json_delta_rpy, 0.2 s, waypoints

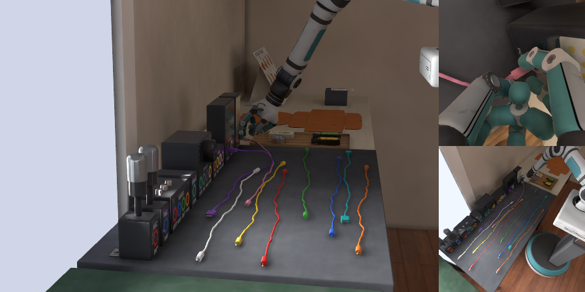R 700 -305 42, 53 -3 -85, 22 -96 17, 26, tips 0 15 123, 25 -8 147, 15 22 147, 16 -11 101, 22 8 78. Base. Camera 360 1984 519, 19 -96 -21, -98 -19 0

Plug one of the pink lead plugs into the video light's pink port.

{"arm": {"position": {"x": -3.3, "y": -0.1, "z": 3.8}, "rotation": {"roll": -0.2, "pitch": -0.2, "yaw": 0.0}, "grip": 0.22, "thumb": {"thumb_x": 0.0, "thumb_y": 12.6, "thumb_z": -22.2}, "index": {"index_x": -0.2, "index_y": -0.4, "index_z": 0.3}, "middle": {"middle_x": -0.5, "middle_y": 0.3, "middle_z": 0.0}, "ring": {"ring_x": -3.9, "ring_y": -5.0, "ring_z": -8.3}, "little": {"little_x": -2.7, "little_y": -1.7, "little_z": 14.9}}, "base": {"forward": 0.2, "left": 0.0, "turn_left": 0.0}}
